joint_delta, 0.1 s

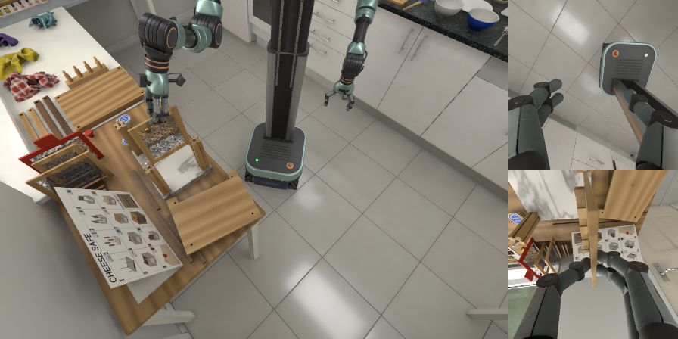R joints 36 4 89 -9 -100 -57, 653 -315 1188, 40 -23 -89, 60 79 7, 2, tips 0 -10 144, 12 9 146, -12 9 146. L joints -48 12 108 10 -59 94, 114 289 830, 1 0 -100, 0 -100 0, 90, tips 0 54 145, 12 -53 147, -12 -53 147. Torso joints 933. Base. Camera 1080 90 1734, -50 -12 -86, -21 98 -2

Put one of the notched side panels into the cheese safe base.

R495499498500506501498t500522488i500482491m500482491 Lt500500501i500500500m500500500 B500500500
